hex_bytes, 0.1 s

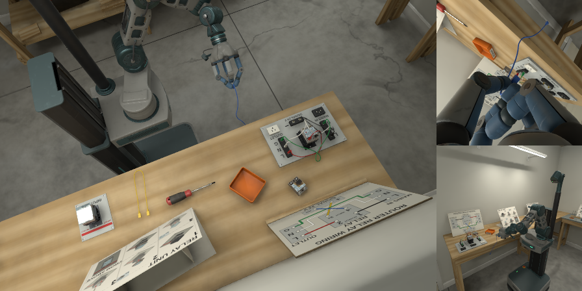R -15 979 661, 28 58 -77, 95 -6 30, 0, tips 0 -9 157, -23 0 98, 0 10 155, 12 0 135. Base. Camera 1996, -7 92 38, 100 7 0

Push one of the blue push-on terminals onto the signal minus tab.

82684B8787EB7F17FDFF5800800800800800800800800800800800800800800800
